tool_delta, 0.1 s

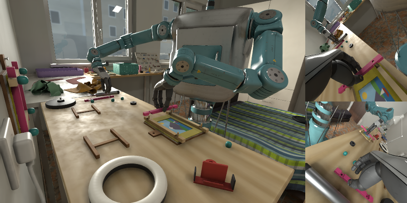R -270 226 908, 0 100 1, 66 0 -75, 26, tips 15 26 124, 24 67 125, 7 67 126. L 47 218 613, 0 100 0, 61 1 -79, 10, tips 15 -34 124, 24 -59 125, 6 -59 125. Base. Camera 275, 1 30 95, 100 -4 0

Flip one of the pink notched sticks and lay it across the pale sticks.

R500500500500500500501t500500500i500500500m500500500 L499499507500499500490t501492498i499505499m499503498 B500500500
